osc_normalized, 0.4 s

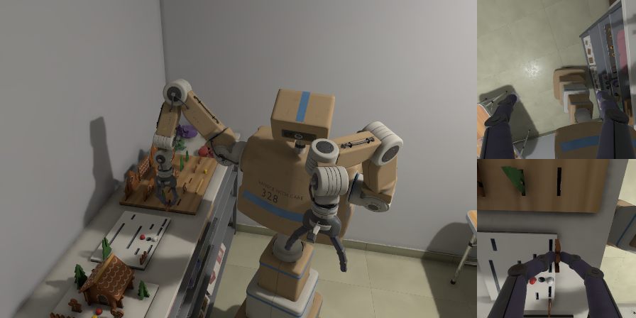R 121 -523 104, 4 4 -100, -29 96 2, 1, tips 0 -8 145, 0 10 146. L 399 187 400, 0 0 -100, 0 -100 0, 126, tips 0 75 146, 0 -74 147. Base. Camera 1103 314 1094, -76 -39 -51, -47 88 3

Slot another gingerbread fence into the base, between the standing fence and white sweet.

[0.549, 0.164, -0.048, 0.007, -0.026, 0.002, 1.00, 0.000, 0.000, 0.000, 0.000, 0.000, 0.000, -0.003, -0.002, 0.001, 0.000, 0.000, 0.000, -1.00, 0.000, 0.000, 0.000, 0.000, 0.000, 0.000, 0.000, 0.000, 0.000]
